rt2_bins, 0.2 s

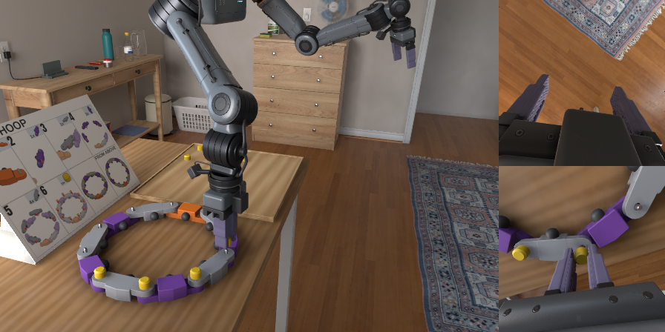R 415 -673 66, 0 0 -100, 6 100 0, 21. L 640 354 315, 21 28 -94, 57 -81 -11, 94. Base. Camera 762 -1337 561, -37 84 -40, 91 41 2

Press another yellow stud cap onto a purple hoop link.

0 128 128 123 128 128 128 255 128 128 128 128 128 128 0 128 128 128
